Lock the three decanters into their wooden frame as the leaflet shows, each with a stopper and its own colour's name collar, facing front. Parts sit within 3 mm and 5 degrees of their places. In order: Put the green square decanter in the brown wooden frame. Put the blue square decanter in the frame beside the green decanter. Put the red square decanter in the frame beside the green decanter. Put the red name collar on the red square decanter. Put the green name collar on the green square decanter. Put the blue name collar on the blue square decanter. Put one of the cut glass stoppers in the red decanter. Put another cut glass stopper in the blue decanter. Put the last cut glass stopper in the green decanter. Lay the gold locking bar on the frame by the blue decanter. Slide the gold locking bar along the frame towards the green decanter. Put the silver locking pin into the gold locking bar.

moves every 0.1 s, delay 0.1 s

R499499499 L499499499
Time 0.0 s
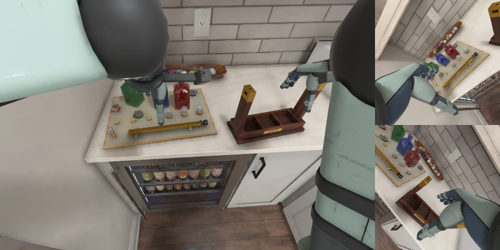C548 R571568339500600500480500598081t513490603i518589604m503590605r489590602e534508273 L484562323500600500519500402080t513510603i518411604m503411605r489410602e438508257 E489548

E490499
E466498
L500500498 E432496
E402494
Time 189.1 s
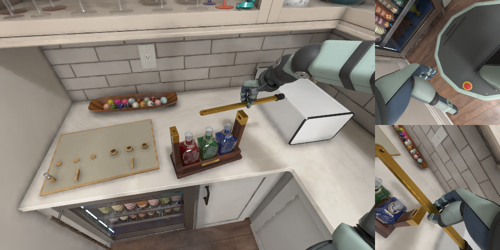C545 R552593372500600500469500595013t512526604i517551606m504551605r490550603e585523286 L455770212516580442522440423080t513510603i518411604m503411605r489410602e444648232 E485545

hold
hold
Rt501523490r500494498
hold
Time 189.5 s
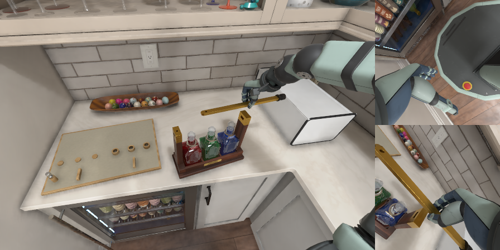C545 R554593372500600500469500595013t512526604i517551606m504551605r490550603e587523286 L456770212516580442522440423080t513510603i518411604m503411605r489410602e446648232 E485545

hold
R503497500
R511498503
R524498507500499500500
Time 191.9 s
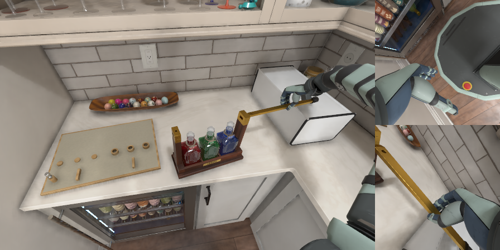C545 R600607386498600500464500593013t512526604i517551606m503551605r490550602e597543295 L455770212516580442521440423080t513510603i518411604m503411605r489410602e445648232 E485545

R498497498500495504500
R498497498500497502500
R498497498500498501500
hold
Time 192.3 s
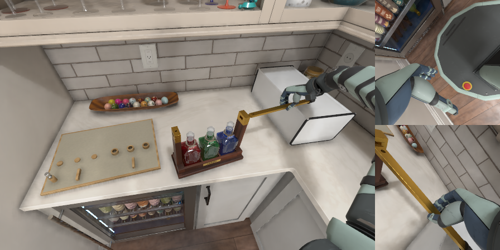C545 R599607386494600499458499591013t512526604i517551606m503551605r490550602e597545296 L455770212516580442522440423080t513510603i518411604m503411605r489410602e445648232 E485545

hold
hold
hold
R499497497500501499500
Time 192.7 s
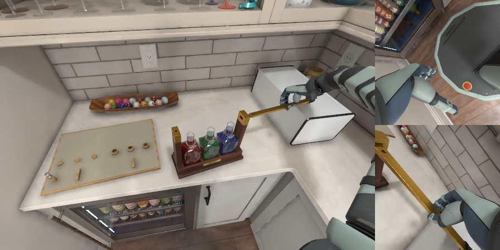C545 R599607386494600499458498591013t512526604i517551606m503551605r490550602e597545296 L455770212516580442521440423080t513510603i518411604m503411605r489410602e445648232 E485545

R499497497500502499500
R499496498501502498500
R499496498
R499497497500501499500
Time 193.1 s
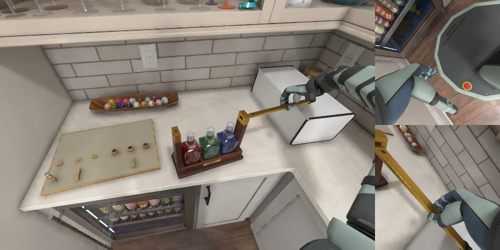C545 R600606386496600500460499592013t512526604i517551606m503551605r490550602e597544295 L455770212516580442521440423080t513510603i518411604m503411605r489410602e445648232 E485545

hold
hold
hold
hold
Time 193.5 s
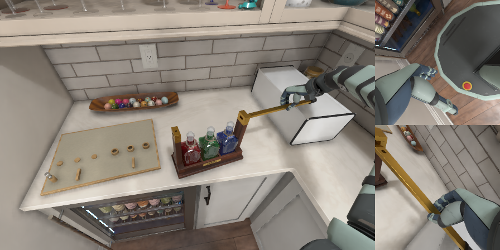C545 R600607385496600499461499592013t512526604i517551606m503551605r490550602e597544295 L455770212516580442522440423080t513510603i518411604m503411605r489410602e445648232 E485545

R498496499
R498496499500501501500
R496497498
R495498497
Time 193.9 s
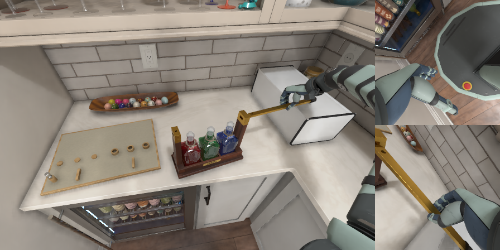C545 R599606386495600499462499592013t512526604i517551606m503551605r490550602e597544295 L455770212516580442521440423080t513510603i518411604m503411605r489410602e445648232 E485545

R493497496
R492496495
R492496496
R494497496
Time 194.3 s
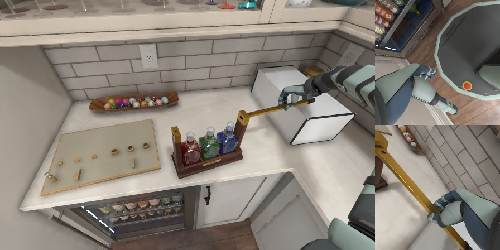C545 R597606385495600499462499592013t512526604i517551606m503551605r490550602e597542294 L455770212516580442521440423080t513510603i518411604m503411605r489410602e445648232 E485545

R496497497
hold
hold
R493498496i500485494r500496498
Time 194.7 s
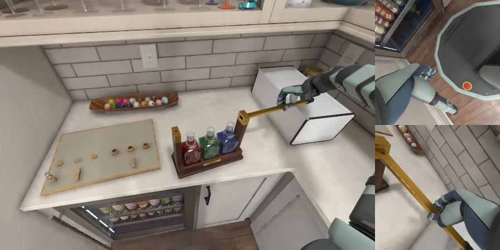C545 R596606384495600499462499592013t512526604i517551606m503551605r490550602e597542294 L455770212516580442522440423080t513510603i518411604m503411605r489410602e445648232 E485545

R486497493
R476496490
R468496487e502492492
R464497486e501492492
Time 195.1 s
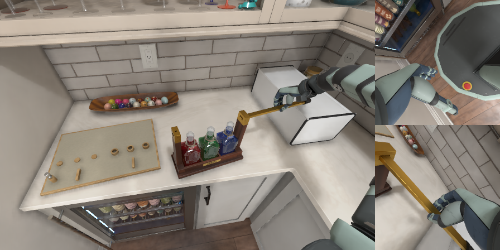C545 R589606382495600499462499592013t512526604i518551606m503551605r489550601e597539291 L455770212516580442522440423080t513510603i518411604m503411605r489410602e445648232 E485545

R463497485501499500500
R463497485r501497499
R463497485
R465497486
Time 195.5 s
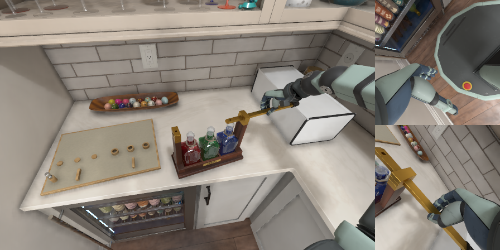C545 R573606377495600500462498592013t512526604i518551606m503551605r490550601e597535288 L455770212516580442522440423080t513510603i518411604m503411605r489410602e445648232 E485545

R468496488
R477496490
R485497493
R492496495
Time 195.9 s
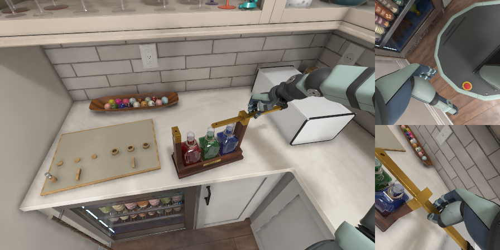C545 R562607372495600500462498592013t512526604i518551606m503551605r490550602e595532287 L456770212516580442521440423080t513510603i518411604m503411605r489410602e446648232 E485545

hold
hold
R499497497t500517495i500488496m500497499r500498499
Rt500506499i500496499m500499500r500499500
Rt500499500i499500500m500501500r500501500
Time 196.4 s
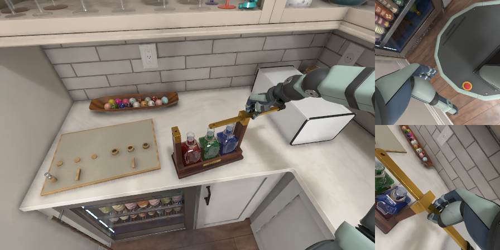C545 R561607372494600500462498592013t512526604i518551606m503551605r490551602e595532287 L456770212516580442521440423080t513510603i518411604m503411605r489410602e446648232 E485545

R499498498500500499500i499500500
Ri500500499r500501500
Rt500500499i500501500m500501500r500502500
Rt500498500i500503500m500503500r500503500
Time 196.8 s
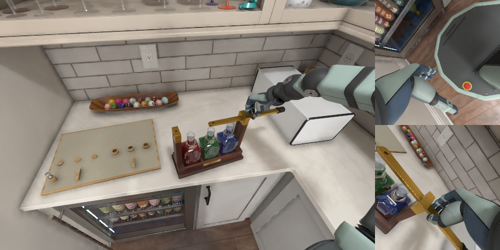C545 R561606372495600500462498592017t512524605i517553606m503553605r490552602e595532288 L456770212516580442521440423080t513510603i518411604m503411605r489410602e446648232 E485545

Rt500495500i500506500m500505500r500505500
R500499498t500496500i500504499
Rt500499500r500503500
hold
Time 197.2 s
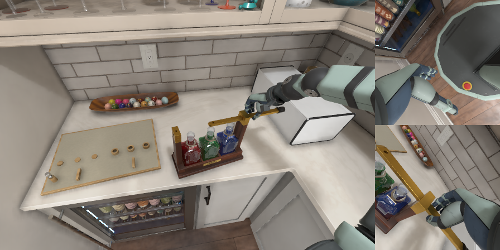C545 R561606372495600500462498592025t512520604i517558605m503557605r490557602e594532288 L456770212516580442521440423080t513510603i518411604m503411605r489410602e446648232 E485545

hold
R499494499500501500500t500499500i500502500m500502500r500503500
R499489499500502499500t500495500i500505500m500506500r500506500
R497482498500503498500t500494500i500506500m500507500r500507500
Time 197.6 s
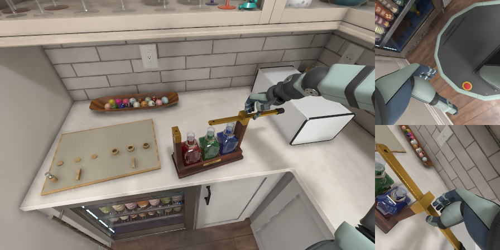C545 R561604372496600500463499593028t512519604i517560605m503560605r490560602e594531287 L456770212516580442522440423080t513510603i518411604m503411605r489410602e446648232 E485545

R494478497500504497500
R486481494501503498500
R476488491500502499500
R465494488
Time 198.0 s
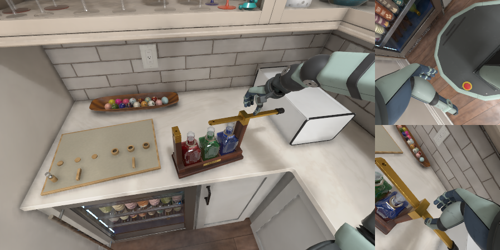C545 R555597371498600500467499594037t512515604i517564605m503565605r490565602e590525286 L456770212516580442521440423080t513510603i518411604m503411605r489410602e446648232 E485545

R458498485e485492504
R460502486501500500500
R467506488
R477513491
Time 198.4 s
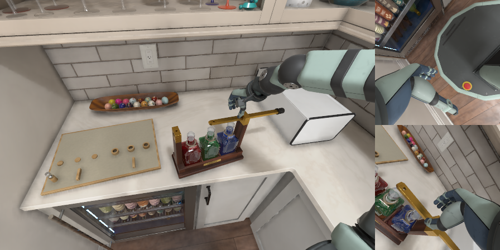C545 R539598365498600500468499595037t512515604i517565605m503565605r490565602e584522288 L456770212516580442521440423080t513510603i518411604m503411605r489410602e446648233 E485545

R486519494
R493518496
R497512498
R499505498
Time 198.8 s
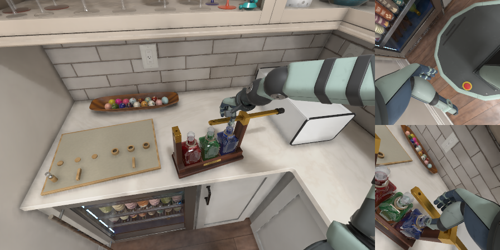C545 R535606364498600500468500595037t512515604i517565605m503565605r490565602e581524291 L456770212516580442521440423080t513510603i518411604m503411605r489410602e446648232 E485545

hold
hold
Rt500502500i500499500m500498500r500499500
Rt500505500i500496500m500495500r500496500
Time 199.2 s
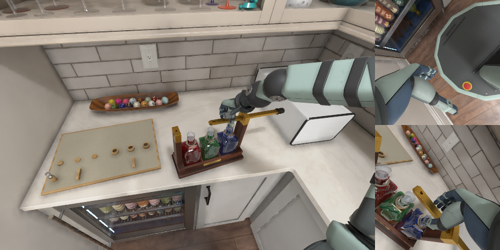C545 R535606364498600500467499595037t512515604i517564605m503565605r490565602e582524291 L456770212516580442521440423080t513510603i518411604m503411605r489410602e446648233 E485545

Rm500495500
Rt500505500i500496500m500495500r500495500
Rt500504500i500496500m500494500r500496500
Rt500504500i500496500m500494500r500496500
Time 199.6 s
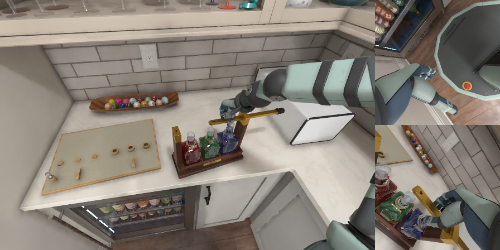C545 R535606364498600500467499595025t512521604i517559605m503558606r490559602e582524291 L456770212516580442521440423080t513510603i518411604m503411605r489410602e446648232 E485545

Rt500504500i500496500m500494500r500496500
Rt500504500i500496500m500494500r500496500
Rt500504500i500496500m500499499r500496500
Rt500499500i500496500r500496500
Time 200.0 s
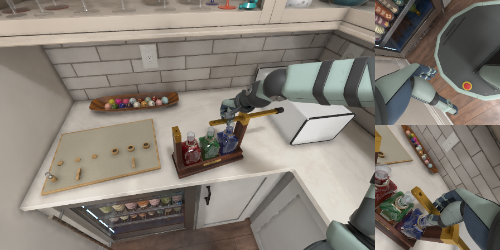C545 R535606364498600500467499595017t512524605i517554605m503553606r490554602e582524291 L456770212516580442521440423080t513510603i518411604m503411605r489410602e446648232 E485545

Ri500496500r500496500
Rt500502500i501500500m500499500r500495500
Rt501512497i500497499m501497500r500497500
Rt502521493i500492496m501494498
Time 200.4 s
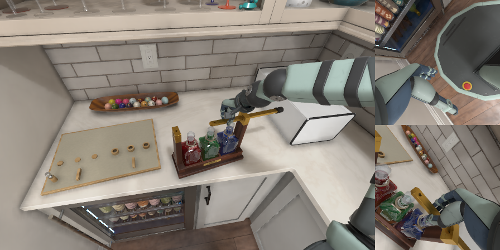C545 R535606364498600500467499595015t512524605i518552605m503553605r490552603e582524291 L456770212516580442521440423080t513510603i518411604m503411605r489410602e446648232 E485545

Rt503525490i499488495m500493497r500496498
Rt503523491r500495498
Rm500493497
hold
Rt502522491
hold
hold
R500499499
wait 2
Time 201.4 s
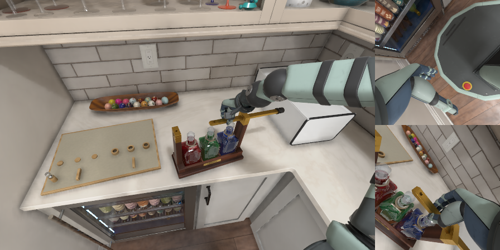C545 R535606364498600500467499594013t512527604i517552604m503552605r489552602e582524291 L456770212516580442521440423080t513510603i518411604m503411605r489410602e446648232 E485545

hold
R495499497
R489499495
R479499491
R469499487
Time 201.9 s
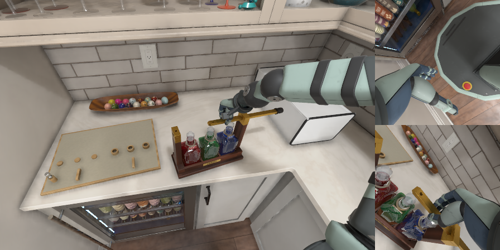C545 R531606363498600500467499595013t512527604i517552604m503552605r489552602e578523291 L455770212516580442522440423080t513510603i518411604m503411605r489410602e445648232 E485545

R463499485
R462498485
R466498486
R472499488
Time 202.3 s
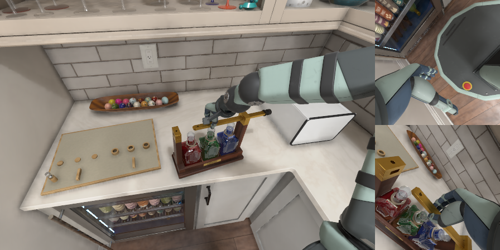C545 R517606357499600500467500595013t512527604i517552604m503552605r489552602e569519293 L456770212516580442521440423080t513510603i518411604m503411605r489410602e446648232 E485545

R481499491
R489498495
R495498497
hold
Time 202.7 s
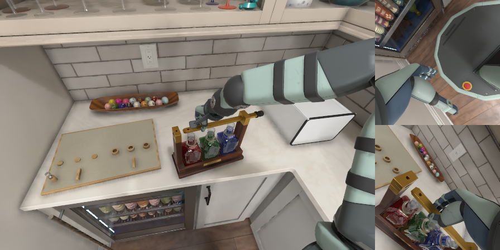C545 R511606355499600500467500595013t512527604i517552604m503552605r489552602e564518293 L456770212516580442521440423080t513510603i518411604m503411605r489410602e446648232 E485545

hold
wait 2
R497501498
R494502498
R492502497
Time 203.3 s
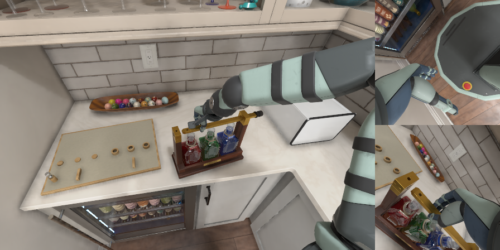C545 R510607355499600500467500595013t512527604i517552604m503552605r489552602e563518294 L456770212516580442521440423080t513510603i518411604m503411605r489410602e446648232 E485545

R491500496
R491498495
R493498495
hold
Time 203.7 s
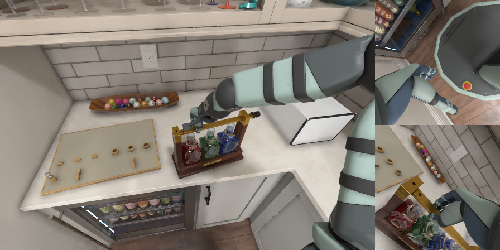C545 R507607354499600500467500595013t512527604i517552604m503552605r489552602e560518294 L456770212516580442521440423080t513510603i518411604m503411605r489410602e446648232 E485545

R498498498
hold
hold
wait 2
R501498499
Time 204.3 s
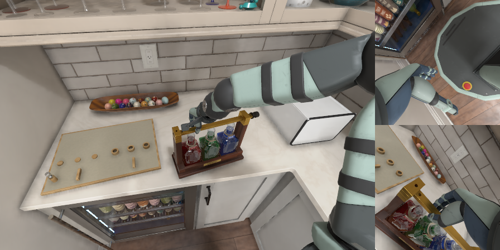C545 R507607354499600499467500595013t512527604i517552604m503552605r489552602e560518294 L456770212516580442521440423080t513510603i518411604m503411605r489410602e446648232 E485545

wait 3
R496498497
R491498495
R488498494
R488498494e493501503
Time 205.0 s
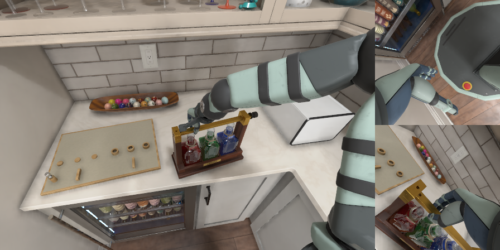C545 R504607352499600500467500595013t512526604i517552604m503552605r489552602e557518294 L456770212516580442522440423080t513510603i518411604m503411605r489410602e446648232 E485545

R490498495
R492498496
hold
hold
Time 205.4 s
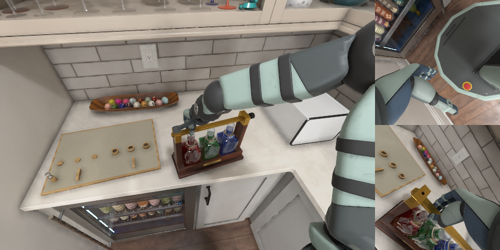C545 R501607352499600500468500595013t511526604i517552604m503552605r489552602e556518295 L456770212516580442522440423080t513510603i518411604m503411605r489410602e446648232 E485545

hold
Rt502517495i500492498m500495498
Rt501506498i500497499m500498499r500498500
Rt501500500i500501500m500501500r500501500
Rt501500500
Rt501500500i500501500m500501500r500501500
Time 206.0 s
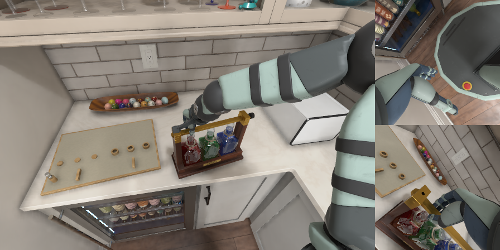C545 R501607352499600499468500595016t511524604i517553605m503553605r489553603e556518295 L456770212516580442522440423080t513510603i518411604m503411605r489410602e446648232 E485545

Ri500501500m500501500r500501500
Rt500498500i500503500m500503500r500503500
Rt500497500i500503500m500503500r500503500
Ri500502500
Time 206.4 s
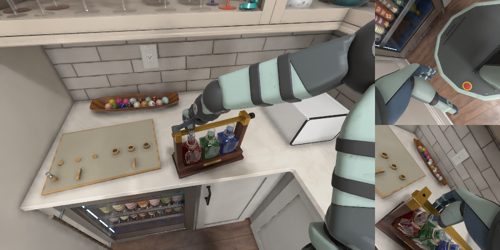C545 R501607352498600500468500595019t511523604i517555605m503555605r489555602e556518295 L456770212516580442521440423080t513510603i518411604m503411605r489410602e446648232 E485545

Rt501498500r500503500
hold
Ri500501500m501501500r501501500
R500499499
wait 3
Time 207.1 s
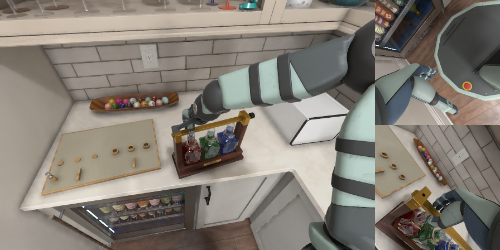C545 R501607352499600499468500595024t512521604i517557605m504558605r490558603e556518295 L456770212516580442521440423080t513510603i518411604m503411605r489410602e446648232 E485545

hold
R500500499
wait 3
R501494499t501496500i500504500m500504500r500504500
R501488499t501494500i500506500m500506500r500506500
R499481500
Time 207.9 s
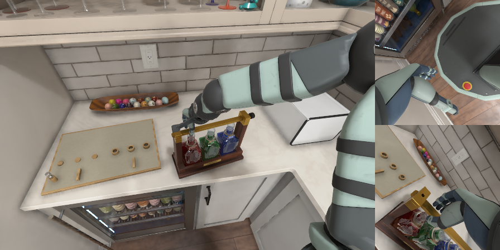C545 R501605352499600499468500595030t513518605i517561605m504561605r490561603e556517294 L456770212516580442521440423080t513510603i518411604m503411605r489410602e446648232 E485545

R497479504t500499500i500501500m500501500r500501500
R492486512t499500500i500500501
R485496521500499499500t499500500
R476507529500498499500t500499500
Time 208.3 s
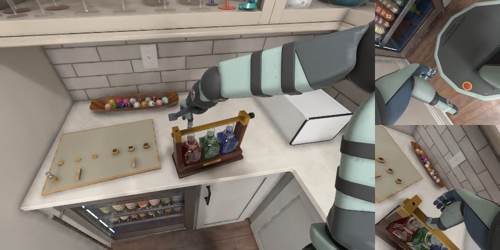C545 R497599357499600500467500594034t512516604i517563606m504562605r490563603e553517295 L456770213516580442521440423080t513510603i518411604m503411605r489410602e446648233 E485545

R469514533501498499500t501500500
R464521528501496499500m500501500r500501500
R462527521500495500500
R462530516500495501500
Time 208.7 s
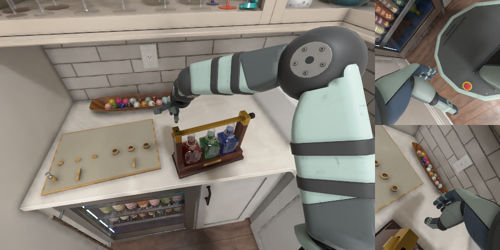C545 R483608370501600500462501592034t513516605i517562606m504563605r490563603e538527303 L456770212516580442521440423080t513510603i518411604m503411605r489410602e447648232 E485545

R463533515501495501500
R465535514501496500500
R469536513500497500500
R476533510
